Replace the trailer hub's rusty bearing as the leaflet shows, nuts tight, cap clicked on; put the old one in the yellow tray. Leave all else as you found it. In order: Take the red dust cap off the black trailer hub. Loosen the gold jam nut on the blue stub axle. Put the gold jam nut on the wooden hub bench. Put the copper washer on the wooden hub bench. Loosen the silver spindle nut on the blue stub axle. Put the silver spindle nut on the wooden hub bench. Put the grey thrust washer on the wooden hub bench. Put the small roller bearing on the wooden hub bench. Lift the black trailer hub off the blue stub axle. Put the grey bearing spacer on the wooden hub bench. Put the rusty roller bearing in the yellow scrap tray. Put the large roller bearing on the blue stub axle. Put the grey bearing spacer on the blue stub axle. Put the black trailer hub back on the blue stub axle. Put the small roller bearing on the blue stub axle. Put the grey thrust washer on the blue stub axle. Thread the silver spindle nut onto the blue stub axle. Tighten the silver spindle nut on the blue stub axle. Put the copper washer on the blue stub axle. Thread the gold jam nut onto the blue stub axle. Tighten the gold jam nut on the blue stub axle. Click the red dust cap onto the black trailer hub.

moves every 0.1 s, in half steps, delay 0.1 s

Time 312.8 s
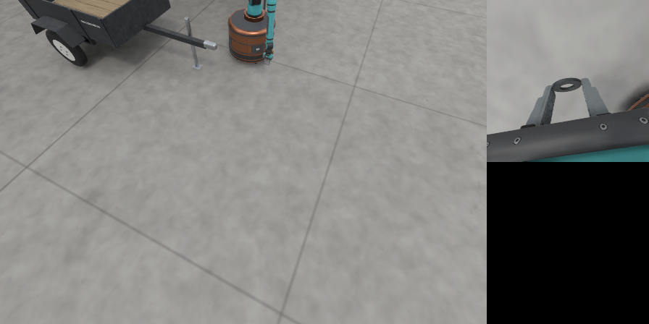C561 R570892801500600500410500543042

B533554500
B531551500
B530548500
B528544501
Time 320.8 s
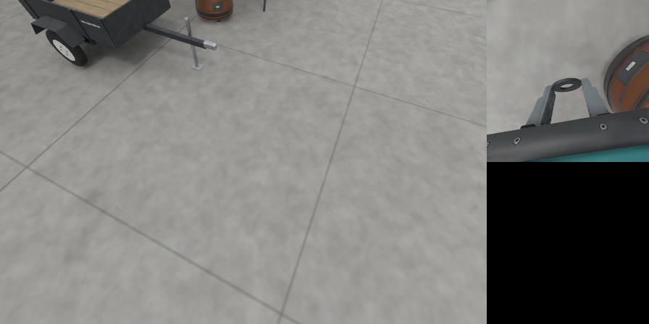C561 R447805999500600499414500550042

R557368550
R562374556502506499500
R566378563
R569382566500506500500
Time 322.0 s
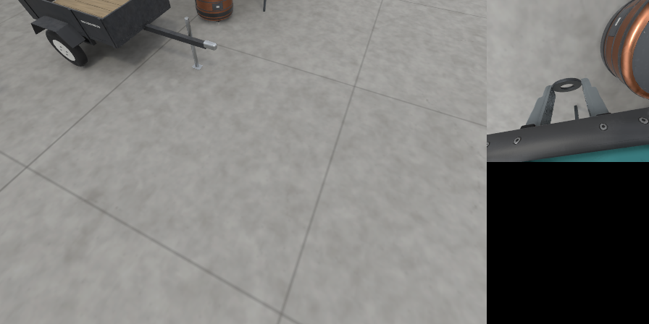C561 R479749999500600500419500558042

R571388572502506499500
R571392577502506499500
R569394583503506498500
R566398591505506496500
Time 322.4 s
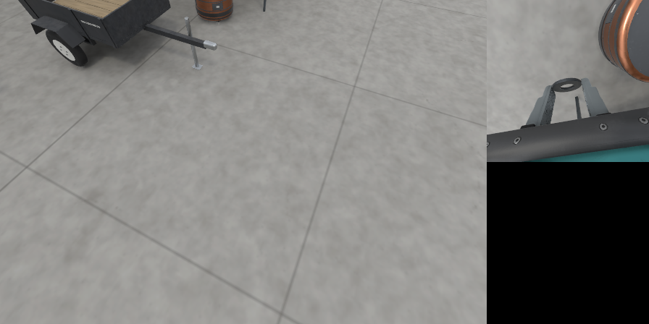C561 R491731999500600500420500560042

R560402598506506495500
R552410609508506494500
R545416618509506493500
R538428626511506491500
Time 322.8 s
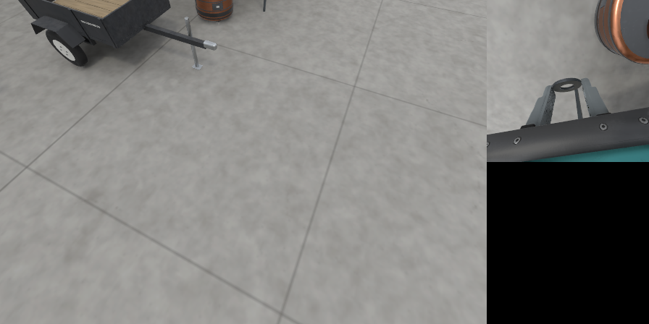C561 R500716999502600503422500563042

R531434632512504490500
R524442639512504490500
R519448644514504488500
R517452646514506488500
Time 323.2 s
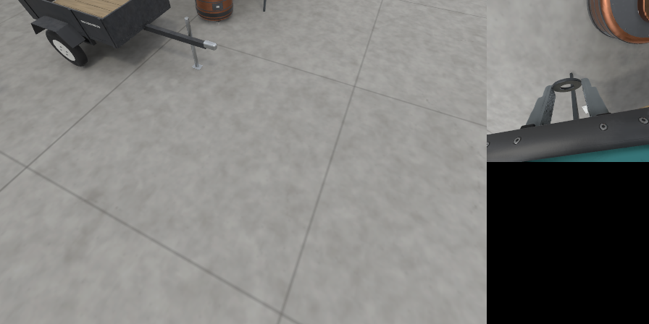C561 R506706999507599508424500565042

R515454646515506487500
R513456645515506487500
R513456647516506485500
R512458646516506485500
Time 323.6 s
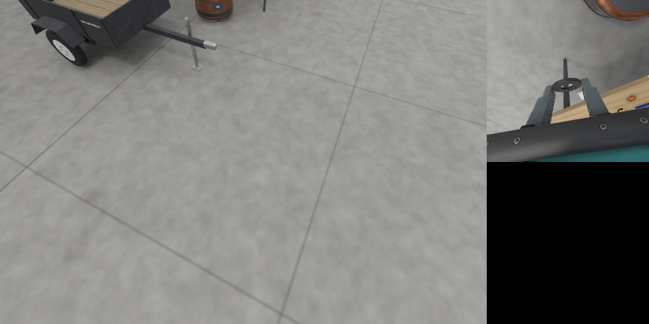C561 R508699999514598514426500568042

R511458648516504485500
R510460647516504485500
R509462649516504485500
R504466649516506485500
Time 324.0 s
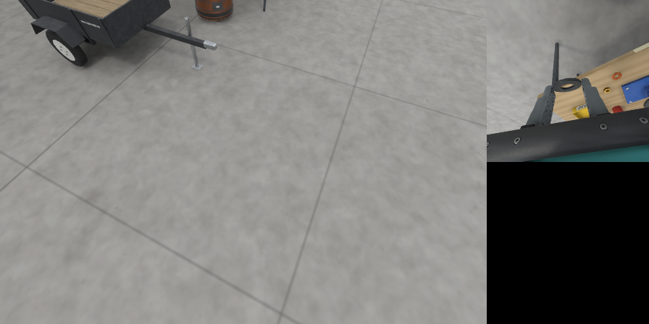C561 R510692999522595521428501570042

R501472650519506485500
R495478651517504486500
R491484651517504486500
R486492652515504484500
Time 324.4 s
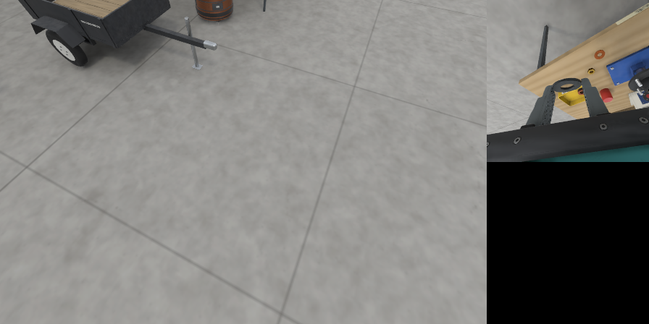C561 R511688999529591528430500572042

R480498650515504484500
R477504649515504484500
R473506648515504487500
R472510648514504488500
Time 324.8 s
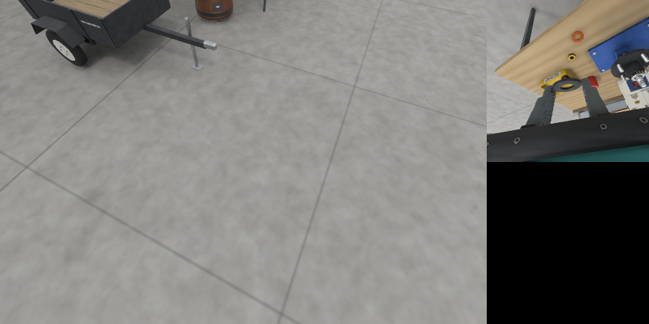C561 R508688999537587533432501574042

R470512649514504488500
R469514647511502488500
R470514648511502488500
R470516646511502491500
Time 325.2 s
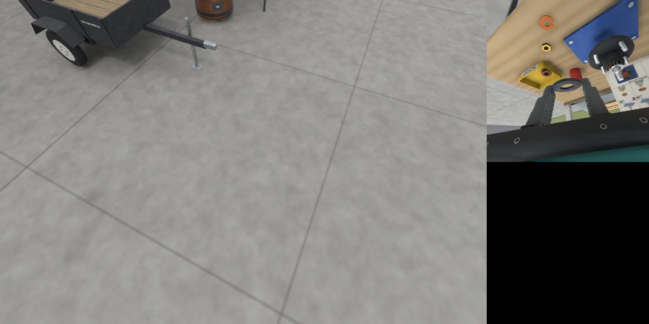C561 R503690999543582537434501575042

R470516647509502492500
R472514637508502494500
R474512623508502494500
R479510595507502495500
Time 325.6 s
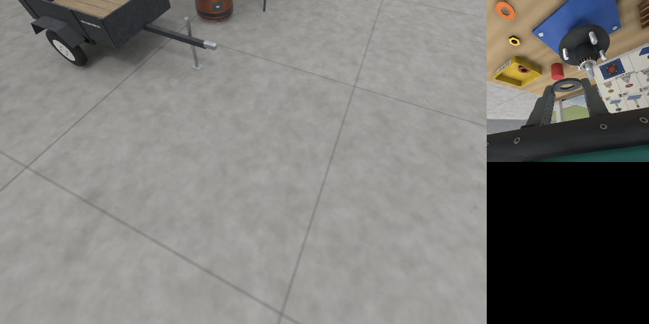C561 R499692999547579540435501576042

R485506568
R491504539
hold
hold
